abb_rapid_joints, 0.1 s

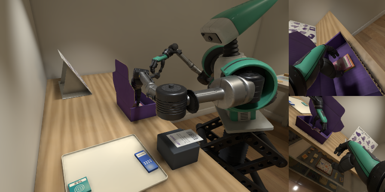R joints 10 52 34 121 91 -84 -23, 449 -331 145, 20 21 -96, 73 63 28, 33, tips 15 23 124, 24 71 126, 6 71 125, -9 40 66, -22 39 60. L joints 99 34 -89 102 76 -53 17, 534 -31 52, 2 -2 -100, -58 81 -3, 54, tips 15 -10 124, 24 -78 125, 6 -79 125, -10 -42 56, -22 -42 51. Torso joints 172. Base. Camera 332 855 475, 15 -91 -39, -99 -17 1
T_ROB_R: MoveAbsJ [10.3,51.7,33.9,121.4,91.2,-84.1,-22.5], vmax, fine, tool0;
T_ROB_R: g_MoveTo 32.6;
T_ROB_R: Set_thumb [14.6,23.0,123.9];
T_ROB_R: Set_index [23.8,70.7,125.7];
T_ROB_R: Set_middle [6.0,70.6,125.3];
T_ROB_R: Set_ring [-9.5,40.1,65.9];
T_ROB_R: Set_little [-21.5,39.2,59.5];
T_ROB_L: MoveAbsJ [99.4,33.8,-89.0,101.9,76.2,-52.6,17.2], vmax, fine, tool0;
T_ROB_L: g_MoveTo 53.6;
T_ROB_L: Set_thumb [14.8,-10.0,124.3];
T_ROB_L: Set_index [23.8,-78.4,125.3];
T_ROB_L: Set_middle [6.0,-78.9,125.4];
T_ROB_L: Set_ring [-9.8,-41.8,56.2];
T_ROB_L: Set_little [-22.0,-42.1,50.9];
Set_torso [171.5];
Set_base [0.0,0.0,0.0];

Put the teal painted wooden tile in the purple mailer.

T_ROB_R: MoveAbsJ [10.3,51.7,33.8,121.4,91.2,-84.1,-22.5], vmax, fine, tool0;
T_ROB_R: g_MoveTo 32.2;
T_ROB_R: Set_thumb [14.7,22.6,123.9];
T_ROB_R: Set_index [23.9,70.8,125.7];
T_ROB_R: Set_ring [-9.5,40.1,65.7];
T_ROB_R: Set_little [-21.2,39.0,59.6];
T_ROB_L: MoveAbsJ [102.5,34.1,-85.8,103.0,79.9,-57.0,17.1], vmax, fine, tool0;
T_ROB_L: g_MoveTo 71.9;
T_ROB_L: Set_thumb [14.8,-3.0,124.3];
T_ROB_L: Set_index [23.8,-89.4,125.3];
T_ROB_L: Set_middle [6.0,-89.2,125.1];
T_ROB_L: Set_ring [-9.8,-40.8,62.2];
T_ROB_L: Set_little [-22.0,-41.1,54.0];
Set_base [-0.2,0.0,0.0];
